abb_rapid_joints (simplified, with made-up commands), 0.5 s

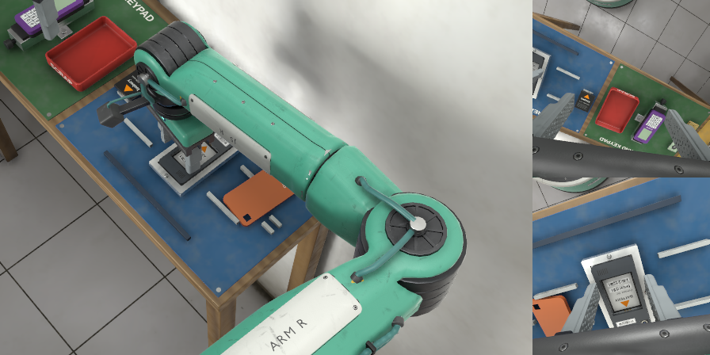R joints 89 25 -96 100 -92 84 -81, 557 -51 44, -1 0 -100, 41 91 0, 55. L joints 106 42 -88 108 105 -98 67, 531 176 233, 0 0 -100, 0 100 0, 110. Torso joints 544. Camera 122 -379 919, 46 19 -87, 48 -87 6
T_ROB_R: MoveAbsJ [89.1,25.2,-95.9,100.1,-91.8,83.8,-81.0], v10, fine, tool0;
T_ROB_R: g_MoveTo 54.8;
T_ROB_L: MoveAbsJ [105.6,42.4,-88.1,108.3,104.9,-98.0,67.2], v10, fine, tool0;
T_ROB_L: g_MoveTo 110.0;
Set_torso [544.2];

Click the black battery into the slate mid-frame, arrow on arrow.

T_ROB_R: MoveAbsJ [88.3,18.3,-94.5,91.7,-92.0,84.9,-30.0], v150, fine, tool0;
